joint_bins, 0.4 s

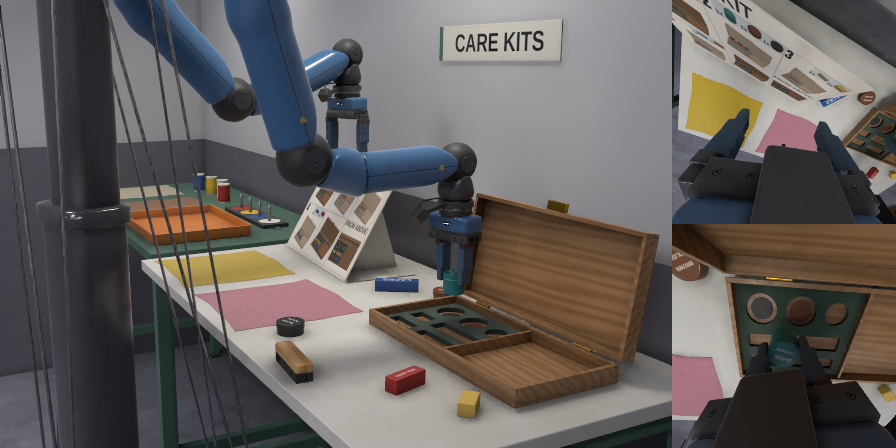R joints 15 10 83 0 -92 -15, 482 -322 109, 0 0 -100, 0 -100 0, 40. L joints -8 36 78 0 -114 8, 623 138 312, 0 0 -100, 0 -100 0, 94. Torso joints 845. Base. Camera -696 -1292 525, 65 73 -20, 74 -67 0

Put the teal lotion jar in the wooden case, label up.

148 137 114 128 133 108 102 128 128 128 128 128 128 255 128 128 128 128
